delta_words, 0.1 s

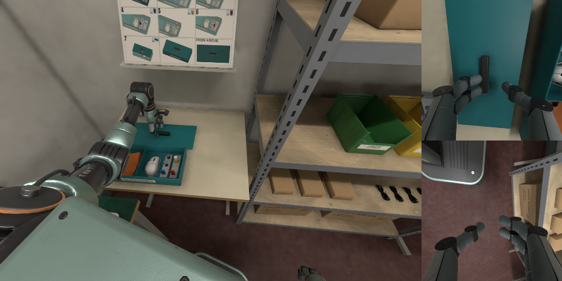R 305 716 -18, 11 98 14, 20 -16 97, 24, tips 0 -21 146, 12 20 146, -12 20 147. L -272 618 592, 1 100 5, -8 5 -100, 34, tips 0 26 146, 12 -25 147, -12 -25 147. Base. Head 22 50. Camera 1490, 0 77 64, 100 0 0

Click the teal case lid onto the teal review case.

R right 0 tipaway 0 open 1t500500499i500501500m500500500 L right 3 down 10 away 15 tipnear 3 cw 1 close 1t500500500i500500500m500500500 B500500500
